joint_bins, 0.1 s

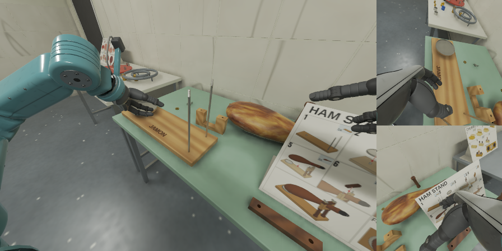R joints 147 39 -87 119 -88 96 -12, 523 -119 318, 50 56 -66, 36 -83 -42, 96, tips 15 -12 123, 21 106 124, 4 106 125. L joints 95 76 -47 135 76 -95 164, 520 302 221, 66 -52 -54, -13 -78 61, 55, tips 15 -12 124, 21 -82 125, 4 -82 126. Torso joints 129. Base. Head 26 37. Camera 232 38 432, 72 35 -60, 43 -90 0

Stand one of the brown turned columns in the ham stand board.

128 128 128 128 128 128 128 255 128 128 128 128 128 128 128 128 128 128 129 128 129 128 129 127 146 128 128 128 128 128 128 128 128 128 128 128 128 128 128 128
